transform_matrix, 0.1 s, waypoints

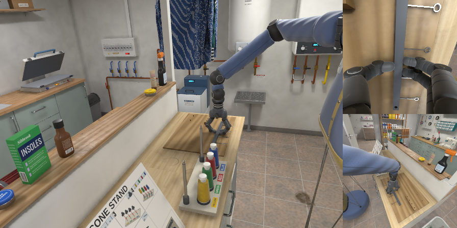R 610 -559 874, -1 -1 -100, -100 2 1, 17, tips 0 -23 159, 15 16 160, -15 16 160. Base. Camera 376 784 1600, 35 -85 -39, -94 -35 -7
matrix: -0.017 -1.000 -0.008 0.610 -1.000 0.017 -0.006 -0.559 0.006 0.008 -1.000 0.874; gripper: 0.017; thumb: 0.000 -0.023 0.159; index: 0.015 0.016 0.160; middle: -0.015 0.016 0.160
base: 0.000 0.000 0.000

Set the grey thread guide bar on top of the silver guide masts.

matrix: -0.006 -1.000 -0.010 0.611 -1.000 0.006 -0.005 -0.559 0.005 0.010 -1.000 0.876; gripper: 0.002; thumb: 0.000 -0.017 0.156; index: 0.015 0.010 0.158; middle: -0.015 0.010 0.158
base: 0.000 0.000 -0.001
